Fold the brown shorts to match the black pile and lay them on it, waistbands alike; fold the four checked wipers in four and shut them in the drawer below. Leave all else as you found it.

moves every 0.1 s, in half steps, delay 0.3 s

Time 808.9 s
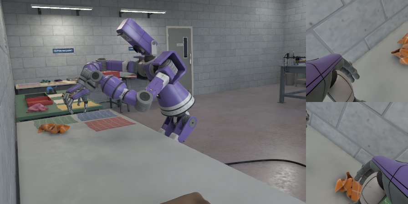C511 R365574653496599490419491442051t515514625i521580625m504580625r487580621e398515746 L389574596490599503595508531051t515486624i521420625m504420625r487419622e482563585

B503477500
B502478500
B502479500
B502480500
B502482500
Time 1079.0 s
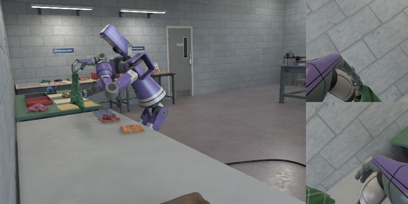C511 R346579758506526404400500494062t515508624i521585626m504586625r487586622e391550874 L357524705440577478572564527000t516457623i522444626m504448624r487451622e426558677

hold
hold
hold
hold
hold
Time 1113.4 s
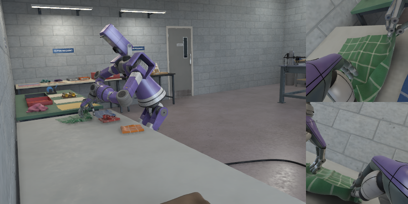C511 R352606757467574442434438458000t516542625i523550626m507548625r487547622e371545858 L370610718510599500599490500074t515498625i521409626m504409625r487408621e448573672

L512502500t500487500i500507500m500505500r500506500
L514502499t500496500i500504500r500504500
L516502500t500498500m500502500r500505500
L515500501t500488499i500508500m500506500r500504500
L513500500t500497500i500505500m500505500r500504500
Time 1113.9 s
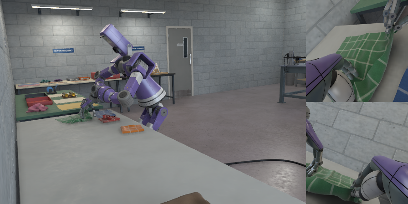C511 R352606757467574442434438458000t516542625i523550626m507548625r487547622e371545858 L372611718510599500599490499060t515489625i521415626m504413625r487413621e451573671

L514500499t500497500i500505500m500505500r500505500
L516498500t500499500i500505500m500505500r500505500
L518496501499500502500t500497500i500505500m500505500r500505500
L516496500t500494500i500506500m500507500r500507500
L512494500501500503500t500496500i500506500r500505500
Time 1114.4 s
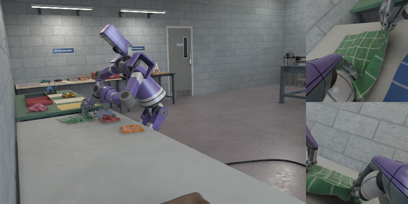C511 R352606757467574442434438458000t516542625i523550626m507548625r487547622e371545858 L377611718510599500599490500048t515484625i521421626m504420625r487420621e454573670

L509492500502500505500t500494500i500508500m500507500r500506500
L507488499500500509500t500490500m500510500r500510500
L504484500499500511500t500488500i500508500m500512500r500512500
L503488499500500512500t500489500m500511500r500511500
L502492501500500512500t500496500i500506500m500505500r500505500
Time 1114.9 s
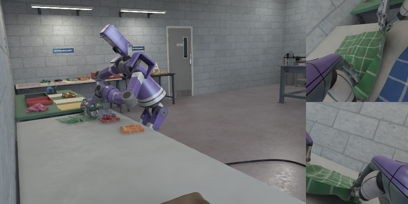C511 R352606757467574442434438458000t516542625i523550626m507548625r487547622e371545858 L380609718506600500600494500030t515477625i521432626m504430625r487429621e458573669

L500494500499500511500t500495500i500506500m500505500r500505500
L497498501501500507500t500495500i500506500m500505500r500505500
Lt500494500i500507500m500505500r500505500
L498500499499500502500t500494500i500507500m500506500r500505500
Lt500493500i500507499m500506500r500505500
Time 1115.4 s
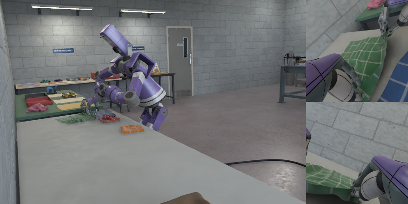C511 R352606757467574442434438458000t516542625i523550626m507548625r487547622e371545858 L380607718496600500600504500006t515464625i521442626m504443626r487443622e462574668

Lt500493499i500507498m500506499r500505500
Lt500491498m500502499r500504500
Lt502477492i498515494m500508496
Lt504465484i497521490m501512494
Lt506460480i496524488m501514493
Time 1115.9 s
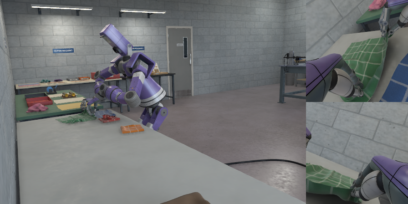C511 R352606757467574442434438458000t516542625i523550626m507548625r487547622e371545858 L380607718495600500600505499000t515460626i522448626m504450626r487451622e462574668

Lm501513493
hold
Lt506464481
hold
hold
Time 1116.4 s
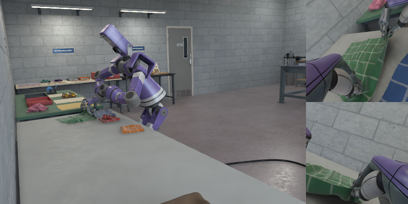C511 R352606757467574442434438458000t516542625i523550626m507548625r487547622e371545858 L379607718495600500600505499000t513454624i522451625m504449627r487453622e462574668

hold
R498492499505500498500 L501492498502498501500
R498482499511500497500 L500480496501494503500
R498470499515498494500 L499470493498490504500
R497464501517498493500 L495462493498490504500e485490494
R496460500517498493500 L493458492500490504500
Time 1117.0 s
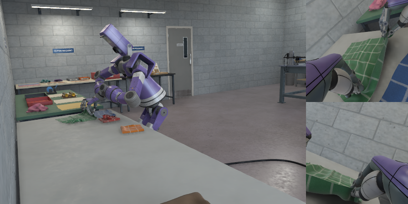C511 R352605757468576444434439456000t516542625i523550626m507548625r487547622e371544858 L380605718494600500600506501000t512453624i522452625m503449627r487453622e462573668

R495456497517500493500 L491456491500488504500
R491456495515500494500 L488458489499490502500
R486458492514498496500 L483458489499492502500
R481458489512498495500 L479458488499494502500
R479458488512500495500e487468491 L477460488499494502500
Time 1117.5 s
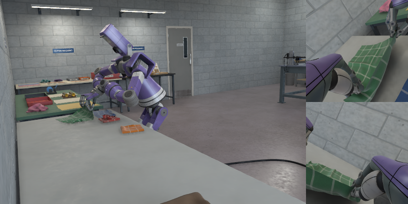C511 R351595757473586456431451447000t516543625i523550626m507548625r487547622e370536861 L378595716490600499599510511000t512453624i522452625m503449627r487453622e457571667

R477458488512500495500e484466487 L475458487499494502500
R477456488512500495500 L475458487498494504500
R479456488512500495500 L477458488500492504500
R481454489511500497500 L481456489501492503500
R484454491511498497500 L484456491499494502500e471476498
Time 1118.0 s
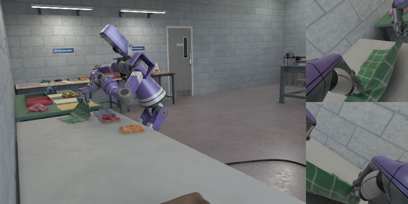C511 R346584755478591465429460441000t516543625i523551626m507548625r487547622e367528858 L372583712489599498598511517000t512453624i522452625m503449627r487453622e449567667

R489454494512498495500 L486456492499494502500e471474498
R491454495512500495500 L488454493499494502500
R493452496511500497500 L491454495499494502500
R493448496511500497500 L491450495498492504500
R494450499512500495500 L491452495499492502500
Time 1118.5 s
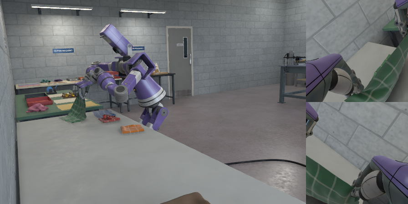C511 R342571753482595475429470437000t516543625i523551626m507548625r487547622e365520855 L367571710487599497596514523000t512453624i522452625m503449627r487453622e441562667

R495452497512500495500e496464486 L493452496501494503500
R497454496509498496500e498464487 L496454495501494503500
R500454500508498498500 L499456497499494502500e481460492
R504456502506500497500 L504458502e485450485
R512462507 L514462508e491450484
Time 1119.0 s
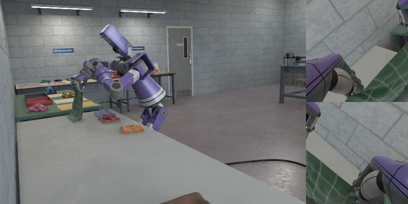C511 R340558752486598485428479434000t516543625i523551626m507548625r487547622e364511852 L365558709484599496594516529000t512453624i522452625m503449627r487453622e434556668

R521464512 L521462512e493450485
R527466517 L528464515e497450485
R531470519 L532470517e498454487
R526476514 L527478513e501464489
R519484511 L520484509e499474493
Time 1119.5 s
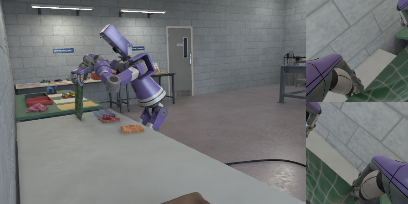C511 R344547754487598488427483433000t516543625i523551626m507548625r487547622e365506853 L368547710484599495593517531000t512452624i522452625m503449627r487453622e431542664

R511492506 L511490506e499484497
L504498502
hold
hold
hold
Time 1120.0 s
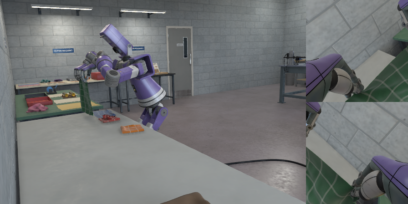C511 R349542757487598488427482433000t516543625i523551626m507548625r487547622e367505855 L373542713483598495593517531000t512452624i522452625m503449627r487453622e431536663

hold
hold
hold
hold
hold
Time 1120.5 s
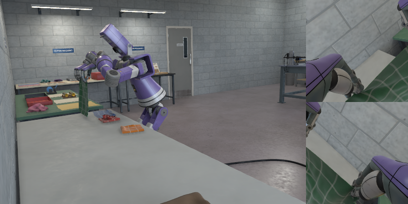C511 R349543757487598488427483433000t516543625i523551626m507548625r487547622e367505855 L373543713484599495594517531000t512452624i522452625m503449627r487453622e431536663

hold
hold
hold
hold
hold
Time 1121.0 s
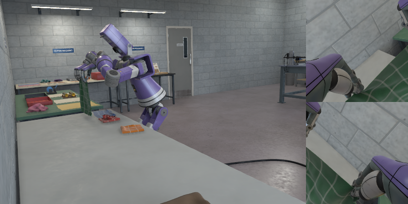C511 R349543757487598488427483433000t516543625i523551626m507548625r487547622e367505855 L373543713484599495594517531000t512452624i522452625m503449627r487453622e431536663

hold
hold
hold
hold
hold
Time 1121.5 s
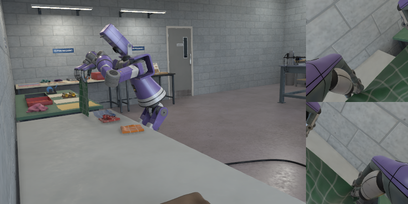C511 R349543757487598488427483433000t516543625i523551626m507548625r487547622e367505855 L373543713484599495594517531000t512452624i522452625m503449627r487453622e431536663

hold
hold
hold
hold
hold
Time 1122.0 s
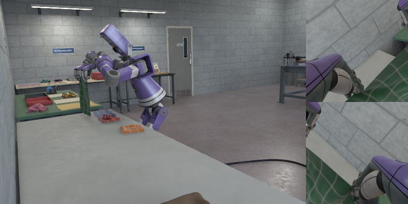C511 R349543757487598488427483433000t516543625i523551626m507548625r487547622e367505855 L373543713484599495594517531000t512452624i522452625m503449627r487453622e431536663

hold
hold
hold
hold
hold
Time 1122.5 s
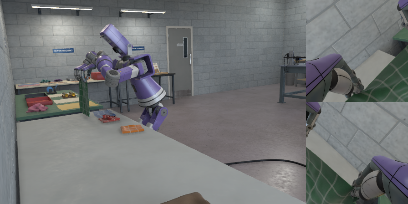C511 R349543757487598488427483433000t516543625i523551626m507548625r487547622e367505855 L373543713484599495594517531000t512452624i522452625m503449627r487453622e431536663

hold
hold
hold
hold
hold
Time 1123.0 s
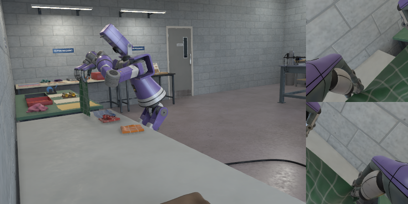C511 R349543757487598488427483433000t516543625i523551626m507548625r487547622e367505855 L373543713484599495594517531000t512452624i522452625m503449627r487453622e431536663

hold
hold
R496506498502502501500e496508495 L496504498499498502500
R494514494502504501500 L493508496497496501500e495496497
R491520491502508501500 L489512494498496499500e504486493
R490522490501510503500 L488514493498494499500e506486494
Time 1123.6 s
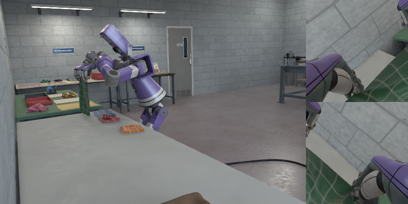C511 R349543757487598488427483434000t516543625i523551626m507548625r487547622e367506855 L373543713483598495593517531000t512452624i522452625m503449627r487453622e431537663

R488530489502510501500 L486522492498494499500e506488494
R483532489502510501500 L482522490498494499500e506484494
R482530488502506501500 L482522488t507471484e512482491
R480528487503502499500 L480526487e515486490
R477528488 L477526488501500498500e507498495
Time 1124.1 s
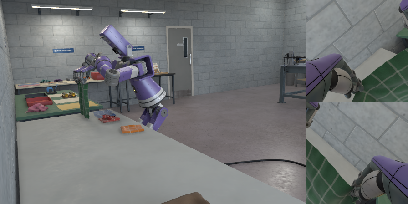C511 R346549755485599491422483439000t517543625i523551626m507548625r487547622e363507849 L370547711485598492592517536000t512448622i521454624m502448627r487453622e432533661

R477528488501500498500 L475526487e506508497
R474526488 L475528487501500498500
R475524487 L475528487501500498500
R475528487501500498500 L474528488m503515492
R474526486 L474526486501500498500
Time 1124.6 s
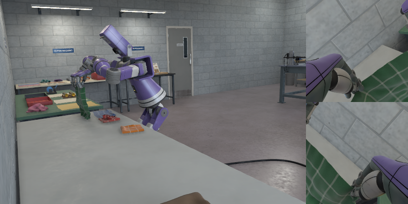C511 R340557751486599493421485441000t517543625i523551626m507548625r487547622e360508845 L364554708486599492592516537000t512447622i521454624m502449627r487453622e434533660

R474524488501500498500 L475526487
R475528487 L475528487
R475526487501500498500 L477526488501500498500t506474485
R477526488 L477526488
R477526488501500498500 L475528487501500498500e496522507
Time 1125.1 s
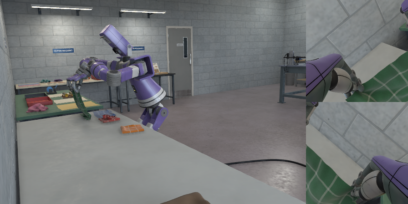C511 R333564748488599494421487440000t517543625i523551626m507548625r487547622e358511841 L357562704488599493592514537000t513445622i521454624m503450627r487453622e434537661

R477528488 L477526488501500498500t506477486
R475526487501500498500 L477526488
R475526487 L477526488501500498500
R477526488501500498500e493504483 L477526488
R477526488e494500478 L475526487501500498500
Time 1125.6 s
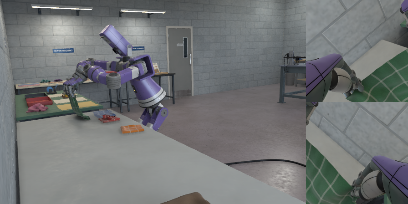C511 R327571744490599495421489440000t517543625i523551626m507548625r487547622e355515836 L351569700490599494592511537000t512442620i521454624m503451627r487453622e433541662

R477524488501500498500e493508483 L477526488
R481522489e494508481 L481522489
R484518491e495508484 L484518491501500498500
R488510493500500500500 L488510493
hold
